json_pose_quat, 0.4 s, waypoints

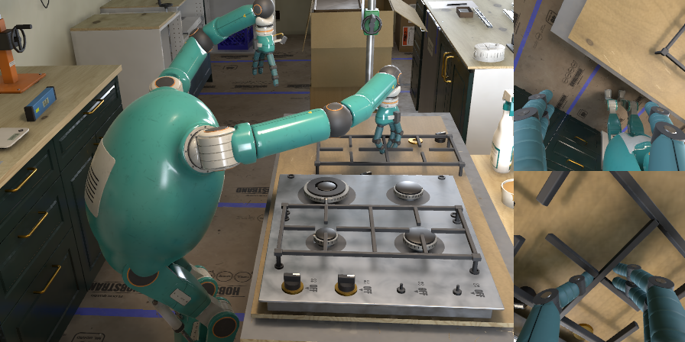R 674 -149 58, 0 0 -100, 97 24 0, 26, tips 0 -16 145, 12 27 146, -12 26 147. L 446 242 231, 0 1 -100, 0 -100 -1, 126, tips 0 75 145, 12 -74 147, -12 -74 147. Base. Camera -376 -1555 868, 35 82 -45, 91 -42 -5
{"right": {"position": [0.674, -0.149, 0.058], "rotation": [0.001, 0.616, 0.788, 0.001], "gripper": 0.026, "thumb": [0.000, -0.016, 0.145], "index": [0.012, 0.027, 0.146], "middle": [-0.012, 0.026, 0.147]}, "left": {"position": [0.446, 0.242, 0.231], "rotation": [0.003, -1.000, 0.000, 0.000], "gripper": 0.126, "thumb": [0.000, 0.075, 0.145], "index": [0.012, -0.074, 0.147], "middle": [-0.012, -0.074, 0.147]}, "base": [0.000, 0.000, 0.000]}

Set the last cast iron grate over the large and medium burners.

{"right": {"position": [0.666, -0.157, 0.084], "rotation": [0.002, 0.615, 0.788, -0.002], "gripper": 0.008, "thumb": [0.000, 0.014, 0.126], "index": [0.012, 0.001, 0.137], "middle": [-0.012, 0.000, 0.136]}, "left": {"position": [0.446, 0.241, 0.230], "rotation": [0.000, -1.000, 0.000, 0.000]}}
